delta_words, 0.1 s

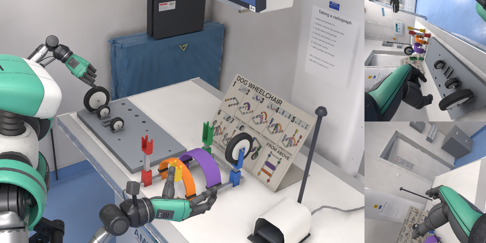R 64 721 896, 42 -11 90, 89 21 -40, 96, tips 15 -12 123, 21 106 124, 4 106 125, -13 107 122, -28 104 102. L -327 876 1695, 53 77 36, -58 1 82, 23, tips 14 -21 124, 15 -73 125, 7 -43 74, -10 -40 66, -21 -39 60. Base. Camera 1066, 3 52 85, 100 -5 0

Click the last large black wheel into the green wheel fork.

R right 0 L left 21 down 19 away 32 tipaway 0 open 1t500501500i500500500m500500500r500500500l500500500 B500500500
